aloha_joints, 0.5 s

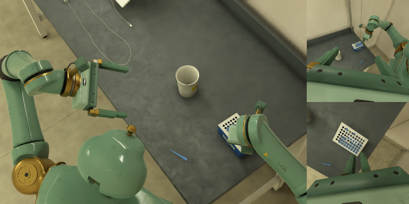R joints 100 62 -57 129 -135 131 5, 460 -259 120, 26 6 -97, 21 -98 0, 16. L joints 124 38 -36 125 -105 101 -3, 357 59 390, 41 -76 -51, -91 -36 -19, 110. Torso joints 187. Camera -81 -293 1311, 42 25 -87, 39 -92 -8
[2.165, 0.660, -0.625, 2.174, -1.839, 1.757, -0.047, 1.00, 1.743, 1.083, -0.998, 2.246, -2.357, 2.289, 0.087, 0.15, 0.187]

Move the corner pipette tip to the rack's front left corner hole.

[2.165, 0.660, -0.625, 2.174, -1.839, 1.757, -0.047, 1.00, 1.662, 1.091, -0.996, 2.302, -2.380, 2.232, 0.160, 0.15, 0.187]
